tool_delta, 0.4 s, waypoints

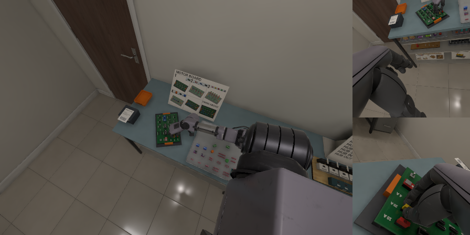R -16 893 358, -8 100 -3, -99 -8 -12, 2, tips 15 38 124, 21 55 126, 5 54 126, -12 43 56, -28 40 50. L -290 566 -236, 18 97 -17, 14 -20 -97, 96, tips 15 12 123, 26 -105 124, 5 -106 125, -16 -106 122, -40 -102 103. Base. Head -64 60. Camera 936, 0 87 50, 100 0 0

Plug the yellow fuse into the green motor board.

R501501482500500500507t500495499i500506499m500505499r500500500l500500500 L500500500t500500500 B500500500
